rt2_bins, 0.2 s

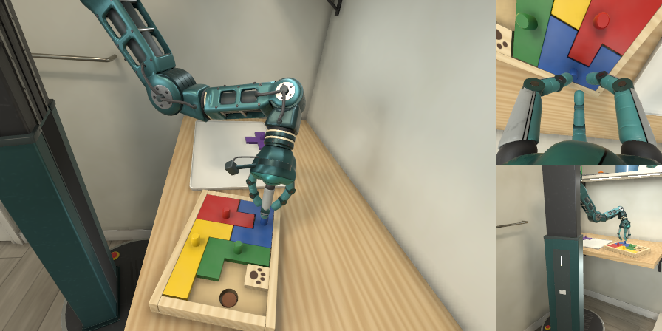R 376 -354 937, -1 2 -100, 59 81 1, 27, tips 0 -21 152, 19 11 152, -19 11 152. Base. Camera 142 -694 1319, 38 74 -56, 91 -41 9

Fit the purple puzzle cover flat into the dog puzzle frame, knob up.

0 143 159 133 128 127 155 209 128 128 128 128 128 128 128 128 128 128 128 128
